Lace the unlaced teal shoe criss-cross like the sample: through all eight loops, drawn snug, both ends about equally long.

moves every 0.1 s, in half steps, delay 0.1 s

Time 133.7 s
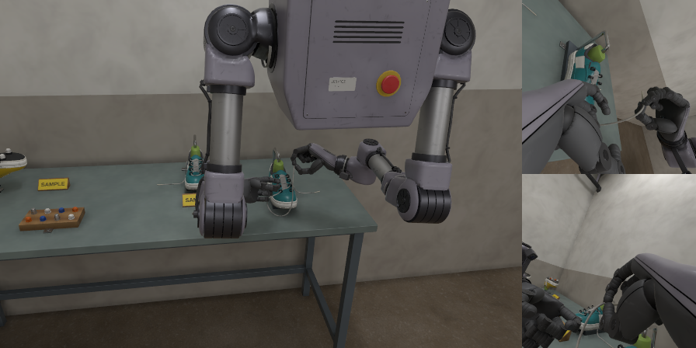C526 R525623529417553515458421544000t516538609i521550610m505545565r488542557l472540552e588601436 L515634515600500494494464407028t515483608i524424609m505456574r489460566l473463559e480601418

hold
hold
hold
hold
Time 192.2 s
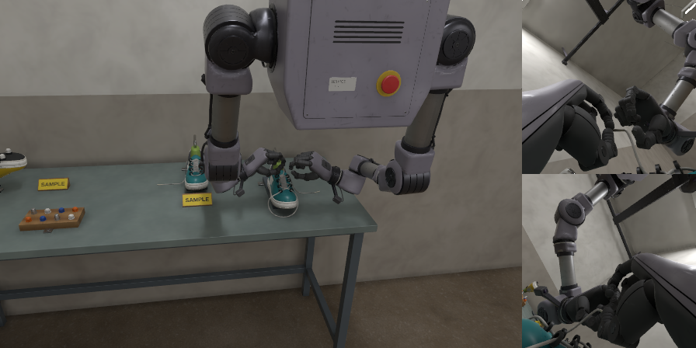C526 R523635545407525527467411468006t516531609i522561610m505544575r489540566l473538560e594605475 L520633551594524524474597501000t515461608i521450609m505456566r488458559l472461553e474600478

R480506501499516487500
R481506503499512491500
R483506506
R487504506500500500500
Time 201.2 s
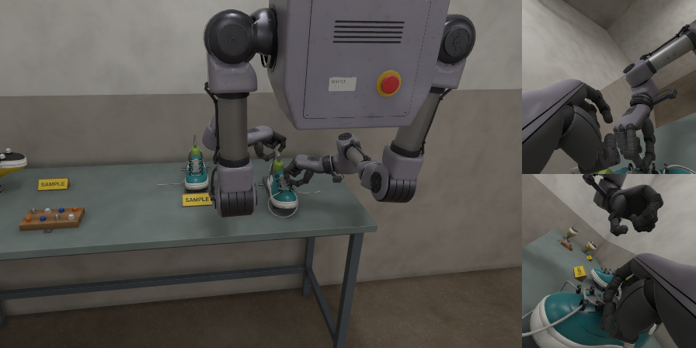C526 R524649550442581513420441514000t516539609i521551610m505543568r488541560l473539554e582605466 L513619543558577526431564465006t515469609i522439610m505457574r489460566l473462559e484606446

Rt500502498i500499498m500500501r500500502l500500501
Rt500496499i501505499m500500503r500499504l500499503
Rt500492500i501510500m500500505r500499505l500499504
Rt500491500i501511500m500500505r500499504l500499504
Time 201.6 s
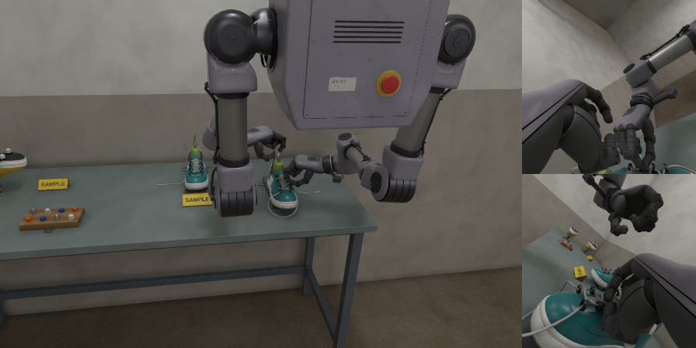C526 R524649550442581513420441514000t516536608i522555609m505543571r489540563l473538557e582605466 L513619543558577526431564465006t515469609i522439610m505457574r489460566l473462559e484606446

Ri501507500
hold
Rt500499500
hold
R503496499
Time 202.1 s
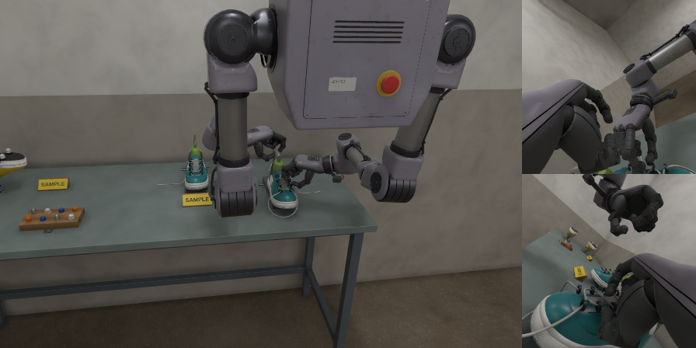C526 R524649550442581513420441514008t516530608i522562609m505543574r489540566l473537559e582605466 L513619543558577526431564465006t515469609i522439610m505457574r489460566l473462559e484606446

R507492498
R514486503497498501500
R520480510494496504500
R521486523490492509500
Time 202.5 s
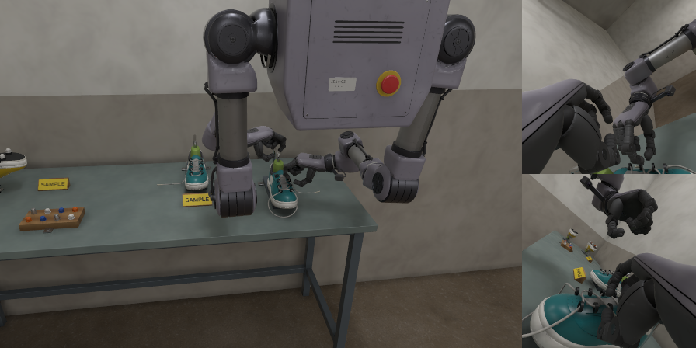C526 R527646550441580510421440514008t516530608i522562609m505543574r489540566l473537559e585606467 L513619543558577526431564465006t515469609i522439610m505457574r489460566l473462559e484606446

R517496534487490512500
R515502543484488513500
R514504542484488513500
R510504530490492509500
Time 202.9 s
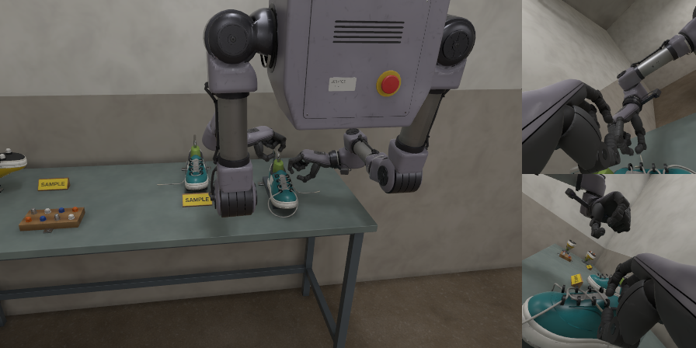C526 R530646558434575497426435514008t516530608i522562609m505543574r489540566l473537559e591604482 L513619543558577526431564465006t515469609i522439610m505457574r489460566l473462559e484606446

hold
hold
hold
R495504490508506507500t500502500i500499500
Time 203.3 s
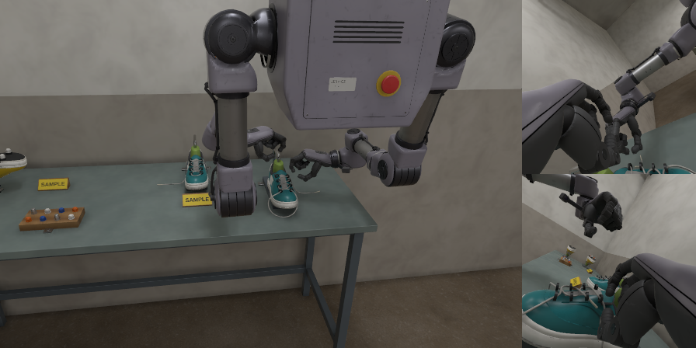C526 R530646559433574495426434514008t516530608i522562609m505543574r489540566l473537559e592604485 L513619543558577526431564465006t515469609i522439610m505457574r489460566l473462559e484606446

R491508479515510517500
R486514475513510516500t500504499i500497499m500500498r500500499l500500499
R482514485511506511500t500499500i500500501m500501500r500500501l500501500
R483512495t500502499i500498499m500500499r500500499
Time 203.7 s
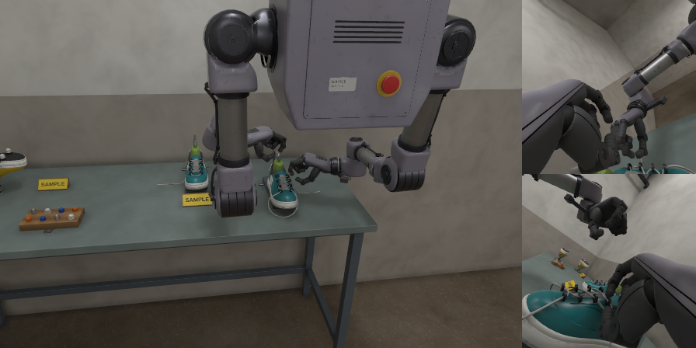C526 R527648556426567506434426512004t516533608i522561609m505544573r489540565l473538559e592605479 L513619542558577526431564465006t515469609i522439610m505457574r489460566l473462559e484606446

R485512500t500499501i500500501m500500501r500500501l500500501
R490510503t500501500i500499499
R493508502t501503499i500497499m500500498r500500498l500500498
Rt500501500i500500501m500500501r500500501l500499500
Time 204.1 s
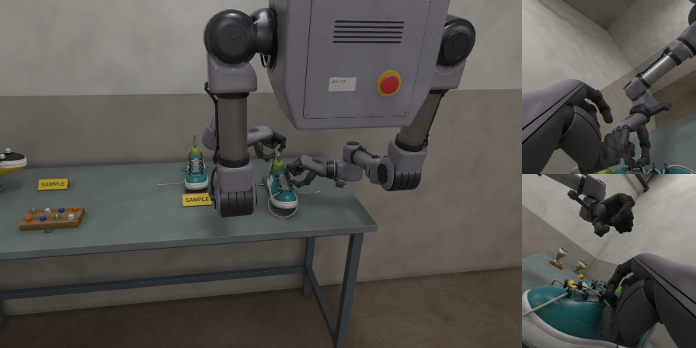C526 R525650556425566506435425512004t516533608i522560609m505544574r489540566l473538559e590605481 L513619543558577526431564465006t515469609i522439610m505457574r489460566l473462559e484606446

Ri500501501m500500501l500500501
R500498500r500500501l500500501
Rt500499501
R498500499
R498500499
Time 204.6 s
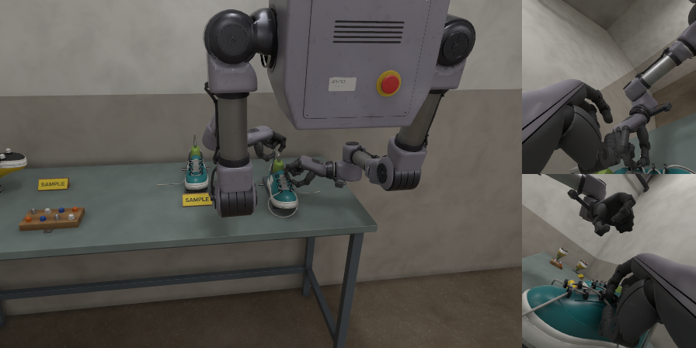C526 R525650556425566506434425512004t516533608i522560610m505544574r489540566l473538560e590605481 L513619543558577526431564465006t515469609i522439610m505457574r489460566l473462559e484606446

hold
hold
Rt500504500i500496500
Rt500505500i500495500
Ri500495500
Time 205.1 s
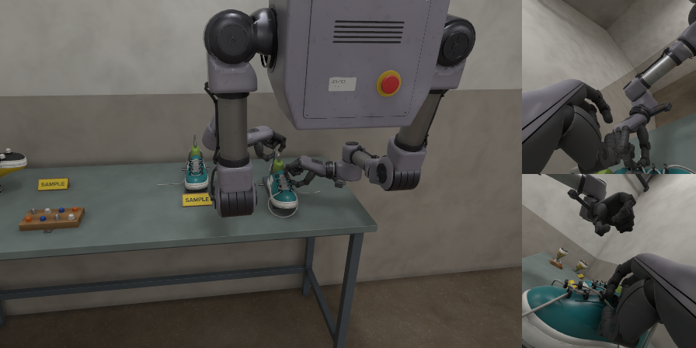C526 R524650556425566506434425512002t516534609i522559610m505544574r489540566l473538560e590605481 L513619543558577526431564465006t515469609i522439610m505457574r489460566l473462559e484606446

Rt500504500i500495500
Ri500495500
Rt500503500i500495500
Rt500499499i500499499
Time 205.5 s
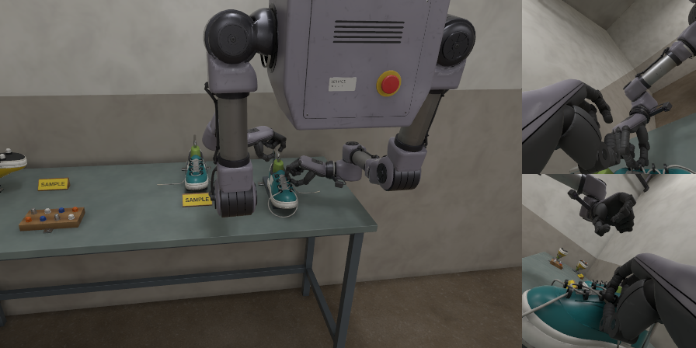C526 R524650556425566506435425512000t516538609i521554610m505544574r489540566l473538560e590605481 L513619543558577526431564465006t515469609i522439610m505457574r489460566l473462559e484606446

Rt500502498i500497497m500500499r500500499l500500499
Rt501503497i500496496m500500497r500500497l500500497
Rt501504498i500496498
Rm500500497r500500497
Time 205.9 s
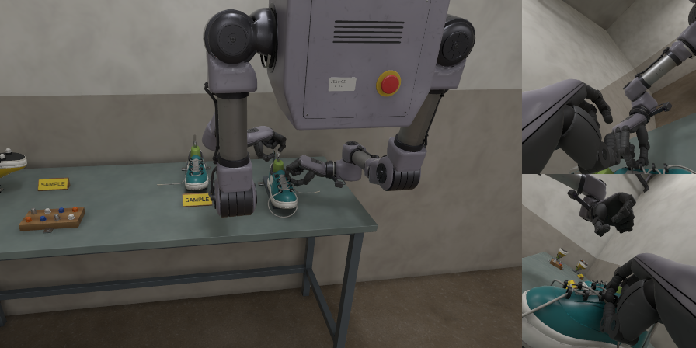C526 R524650556425566506435425512000t516538608i521553609m505544573r489540564l473538558e590605481 L513619543558577526431564465006t515469609i522439610m505457574r489460566l473462559e484606446

Rt500503499m500500497r500500497l500500498
Rm500500497l500500498
Rm500500497r500501498
hold
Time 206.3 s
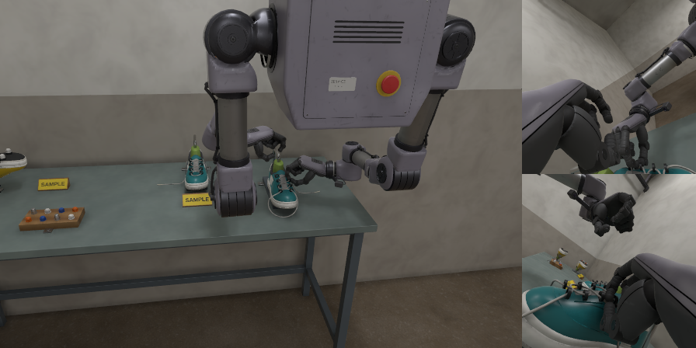C526 R524650556425566506435425512000t516539608i521553609m505544569r489540561l473538555e590605481 L513619543558577526431564465006t515469609i522439610m505457574r489460566l473462559e484606446

R504494501500500504500m500500498r500501499l500501499
R508478507503496510500
R505466509506492517500i500496498l500501499
R500464506508488524500t501503499m500501499r500501498l500501499
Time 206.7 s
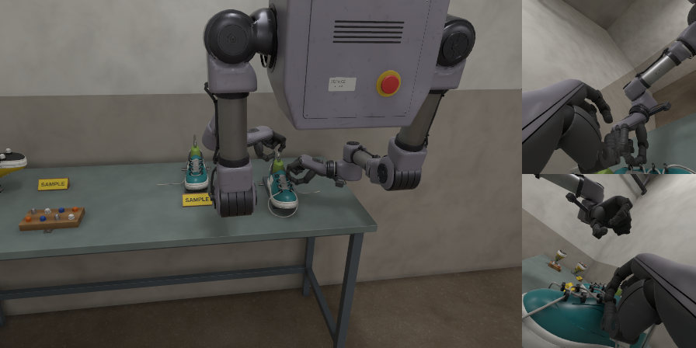C526 R525646557422563506438422509000t515539608i521552609m505544567r488541560l473539554e592604483 L513619542558577526431564465006t515469609i522439610m505457574r489460566l473462559e484606446

R493466502506486528500t501501499i500498499r500501499 L501510503514502492500
R489466500506486528500 L505528509537506478500
R487468499508486529500m500499501r500499501l500500501 L506542511552510467500
R487470499508486529500 L507546516558510463500
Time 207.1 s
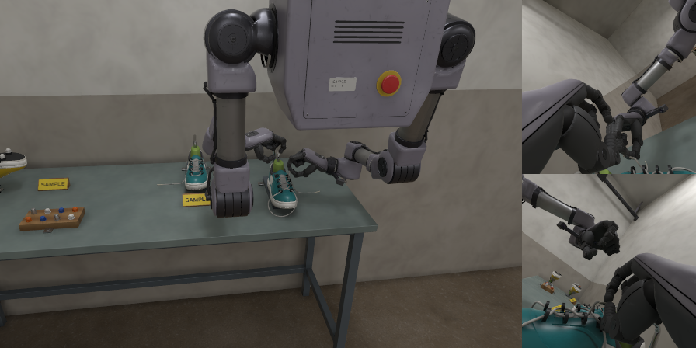C526 R523639557411546501454411500000t515539608i521551609m505545566r488542559l472539553e592602491 L515623544566566536437575479006t515469609i522439610m505457574r489460566l473462559e478606446

R488470502507486526500t500503499 L506546517557508464500
R490472503508486524500t500502500 L508542518554508466500
R491476501506488522500r500500501 L505534515546506471500
R493486502503494514500 L503518510528502483500
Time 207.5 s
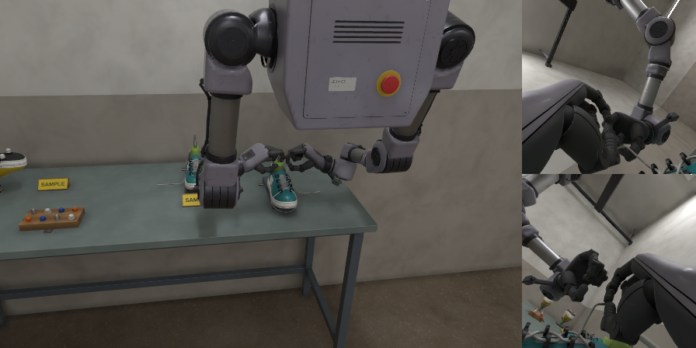C526 R521632556404528494472404491000t515539608i521551609m505543567r488541559l472539554e589598501 L517631548582528550459590516006t515469609i522439610m505457574r489460566l473462559e474604461

R498496499
Rl500499500 L501504496
Rm500500501
hold
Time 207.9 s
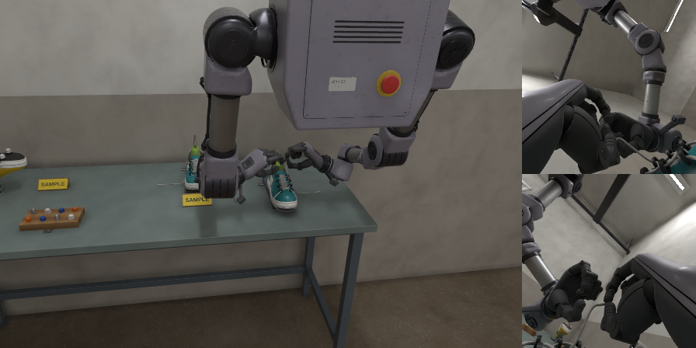C526 R520631556403524492476403490000t515539608i521552609m505543567r488541560l473539554e588597503 L517632548583521552463590524006t515469609i522439610m505457574r489460566l473462559e473604463

hold
L501500498
hold
L501500498
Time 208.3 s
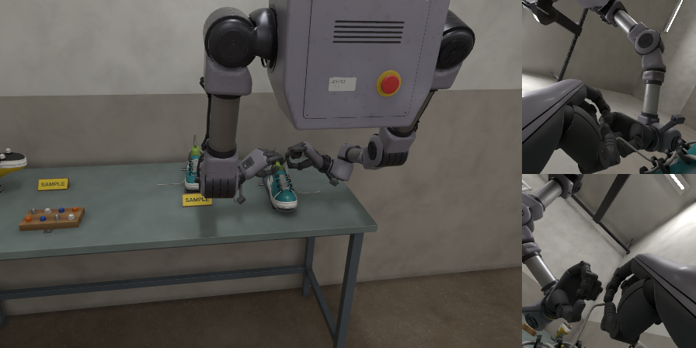C526 R520631556403525492476403490000t515539608i521552609m505543568r488541560l473538554e588597503 L517632549583521552463590523006t515469609i522439610m505457574r489460566l473462559e473604463

hold
hold
hold
L508502507503496508500
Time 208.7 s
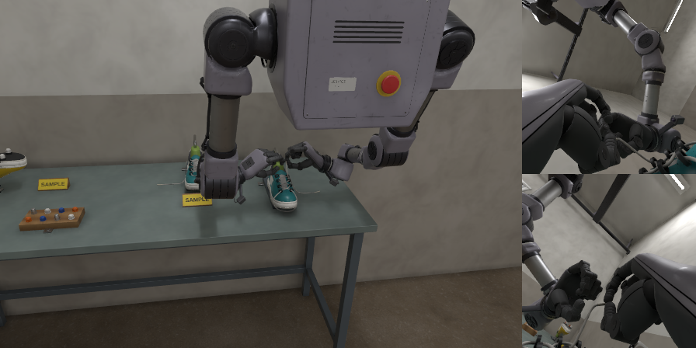C526 R520631556403525492476403490000t515539608i521552609m505543568r488541560l473538554e588597503 L517632548583521552463590523006t515469609i522439610m505457574r489460566l473462559e474604463

L515504512509492516500
L518504514510490519500
L518504514511490517500
L516506513506494511500
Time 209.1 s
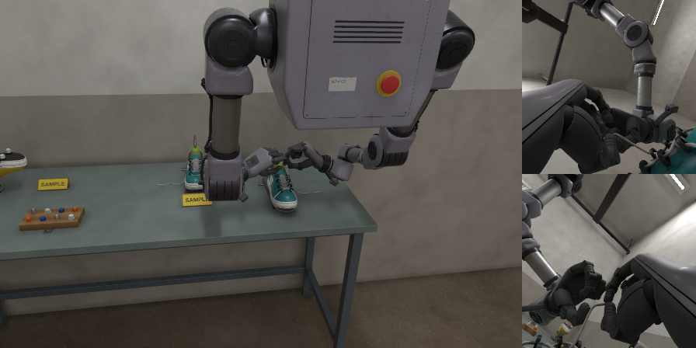C526 R520631556403525492476403490000t515539608i521552609m505543568r488541560l473538554e588597503 L520633551576527559451583526006t515469609i522439610m505457574r489460566l473462559e477605461

L516506513
L511504511
L506502507
hold
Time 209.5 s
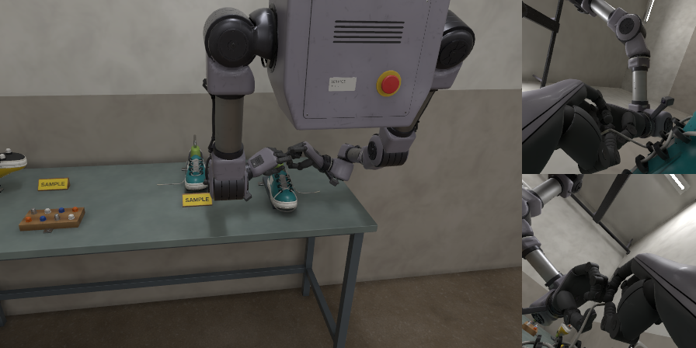C526 R520631557403525492476403490000t515539608i521552609m505543568r488541560l473538554e588597503 L523634554575528560449582527006t515469609i522439610m505457574r489460566l473462559e479604462

L502500501
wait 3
Lt500499500i500501500
Lt500495500i499504500
Li499505500
Lt500496500i499505500
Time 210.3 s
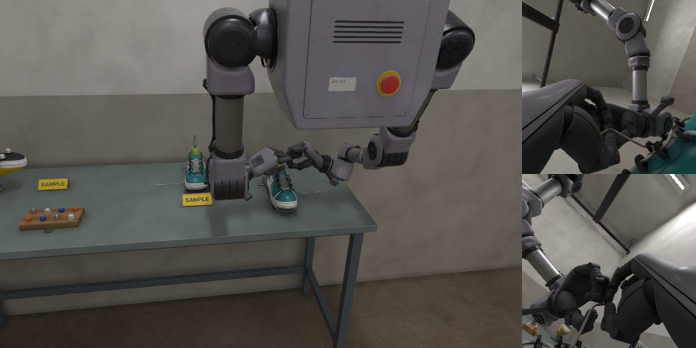C526 R520631556403525492476403490000t515539608i521552609m505543568r488541560l473538554e588597503 L523634554575528560449582527003t515466609i522441610m505457574r489460566l473462559e479604463

Lt500497500i499505500
Lt500497500i499505500
Lt500497500i499505500
Lt500496499i499505499
